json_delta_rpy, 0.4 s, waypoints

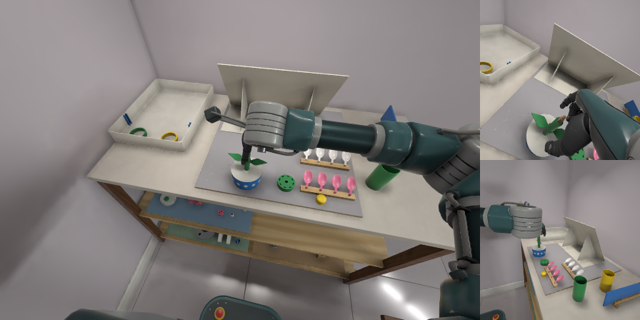R 502 71 164, 2 18 -98, 100 -2 2, 48, tips 15 3 125, 15 90 125, 6 44 74, -10 40 65, -22 40 58. Base. Camera 128 14 579, 62 13 -78, 21 -98 0

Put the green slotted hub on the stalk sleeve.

{"arm": {"position": {"x": 0.0, "y": -3.2, "z": 18.9}, "thumb": {"thumb_x": 0.2, "thumb_y": 0.4, "thumb_z": 0.0}, "index": {"index_x": 0.0, "index_y": 0.3, "index_z": 0.0}, "middle": {"middle_x": 0.3, "middle_y": 0.1, "middle_z": -0.3}, "ring": {"ring_x": 0.0, "ring_y": -0.3, "ring_z": 0.3}, "little": {"little_x": 0.9, "little_y": -0.9, "little_z": 1.4}}, "base": {"forward": 0.1, "left": 0.0, "turn_left": 0.0}}
